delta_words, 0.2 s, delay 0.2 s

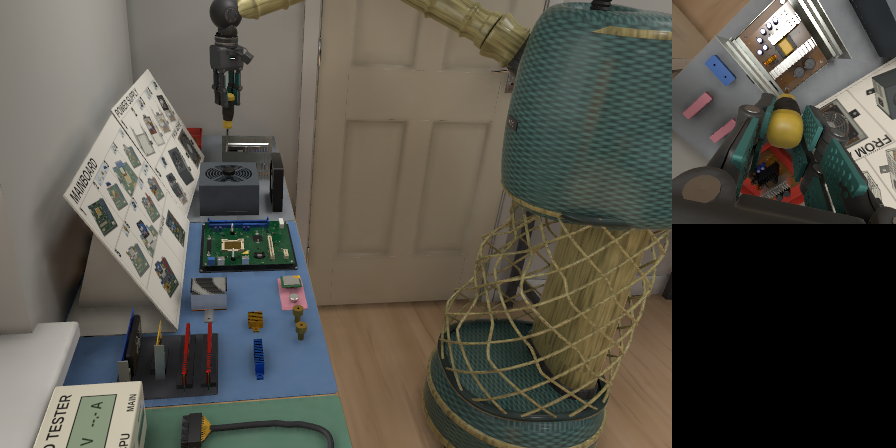R -280 434 1603, 0 100 0, -71 0 -71, 29. Base. Camera 638, 3 45 89, 100 -7 0

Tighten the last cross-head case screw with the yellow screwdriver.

R down 3 near 1 cw 1 close 27
